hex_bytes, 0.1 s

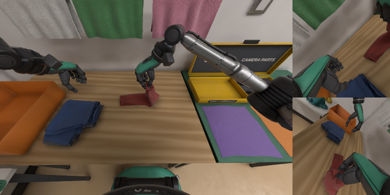R 1 307 326, 10 99 -3, -98 11 14, 0, tips 16 37 125, 21 52 126, 4 52 126, -13 47 122, -27 49 109. L -293 292 313, 0 100 1, -17 0 -99, 42, tips 15 -18 124, 21 -75 125, 4 -75 125, -12 -76 122, -28 -78 109. Base. Head 0 41. Camera 464, 0 77 64, 100 0 0

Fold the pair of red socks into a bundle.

7F18528198307F57C4FFF8008008008008008008008008008008008008008008008008008008008008008FA800800800800800800800800800800800800800800800800800800800800
